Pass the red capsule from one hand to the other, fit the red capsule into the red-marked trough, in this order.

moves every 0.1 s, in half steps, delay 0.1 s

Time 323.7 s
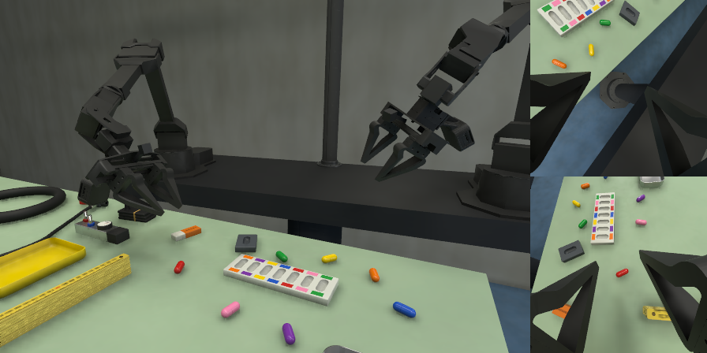C515 R461553376562576483486489402050 L546535389444580521486466593066

R504564469513476546500
R510564479506488527500
R513556491
R509536496501498504500
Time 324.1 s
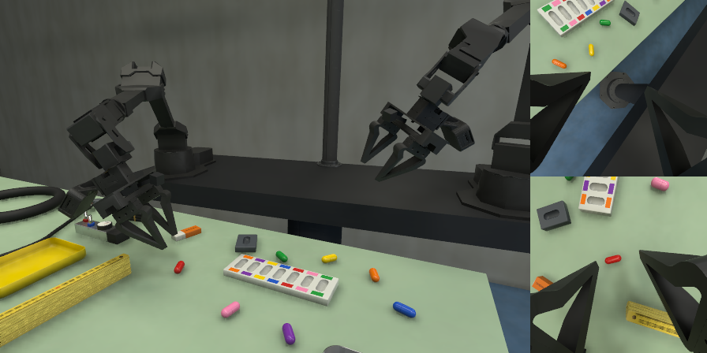C515 R461566372543590499501498400050 L546535389444580521486466593066

R507514496
hold
hold
R504490495
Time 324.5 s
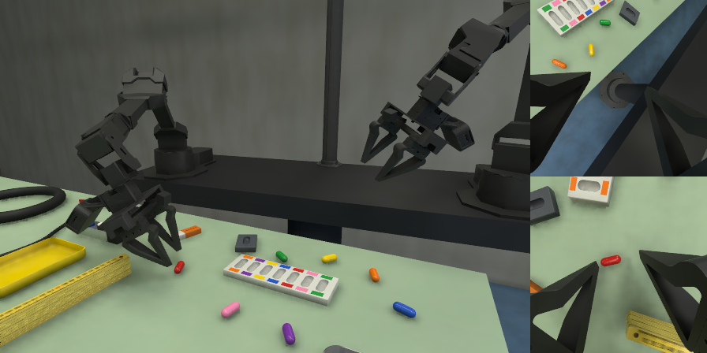C515 R461569372542591500501499400050 L546535389444580521486466593066

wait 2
R506468498493500500500
R509454499488502500497
R510456505489502502500
R511458502487502502496
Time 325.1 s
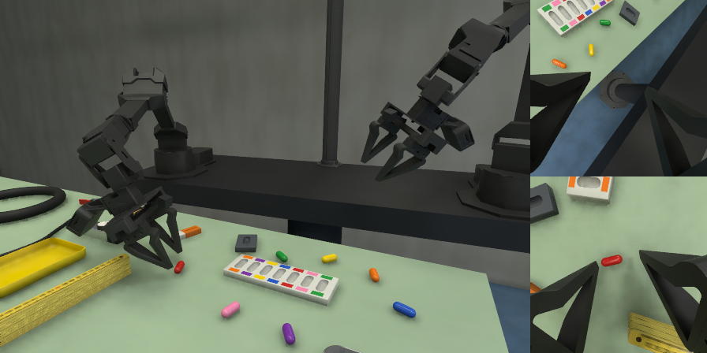C515 R461572373542591501501500400047 L546535389444580521486466593066

R509484503491502501500
R507514503496500501500
R504516499497500499500
R505510497
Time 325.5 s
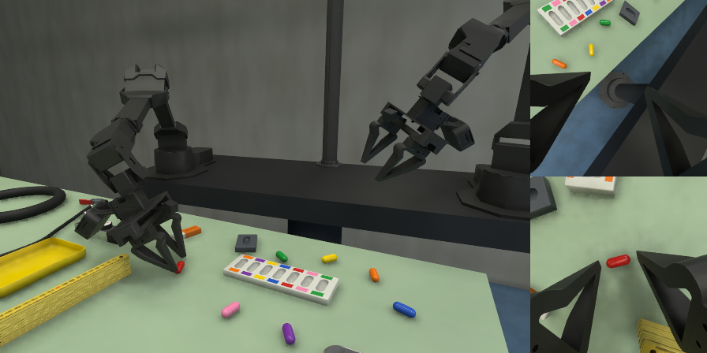C515 R462574375541591499500499400044 L546535389444580521486466593066

hold
hold
hold
R505494497
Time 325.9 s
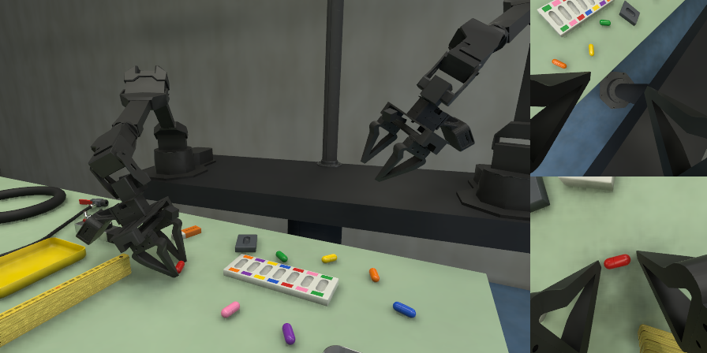C515 R462576375541591500500500400044 L546535389444580521486466593066

hold
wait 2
R505492497497500499483
hold
hold
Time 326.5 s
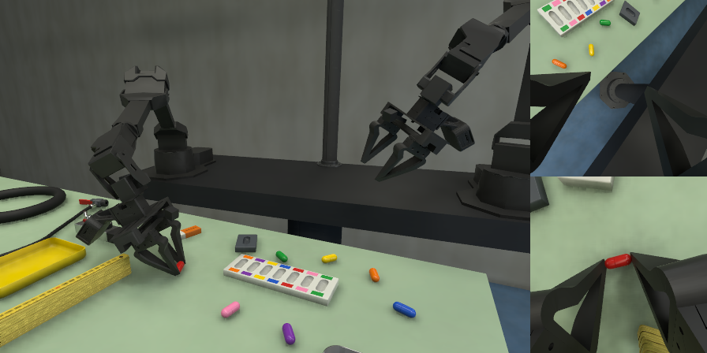C515 R462576375541591500500500400030 L546535389444580521486466593066

hold
R506470494494498499496 L488488496493502504500
R506430487490498499500 L473488489487510506500
R505394482486500497500 L448488479473522510493
R504364481487502494500 L417488468458536516500
R505340478487506484500 L396488461447544521491
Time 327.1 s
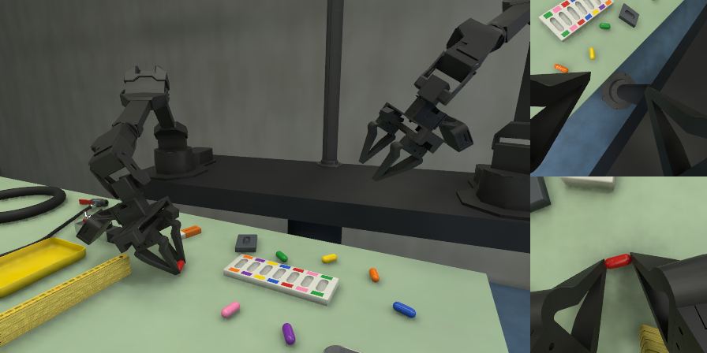C515 R462574376541591501500501400030 L543535387444581519493472596059

R506340480495512470500 L382486458439550523500
R508364483504518455500 L376484457434550524494
R511398488515522442500 L373482456432550523500
R512418492520524435500 L372482457432548523495
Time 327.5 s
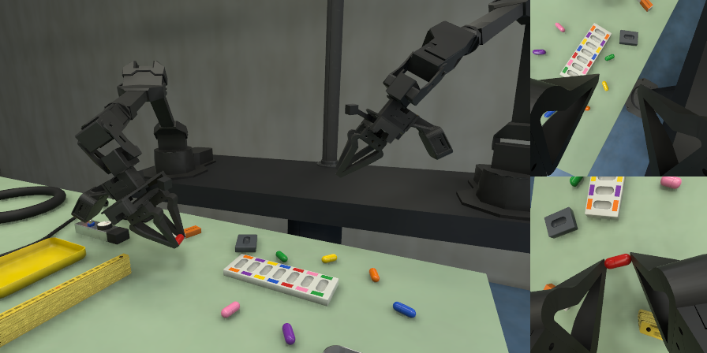C515 R464560375553584501494505400030 L526534381439579509520504598047

R514430496523522430500 L371480455430548521500
R512438497527520428500 L371480455430546521494
R512434497526518426500 L371478455429544523500
R509434496521516434500 L371476455429542523495
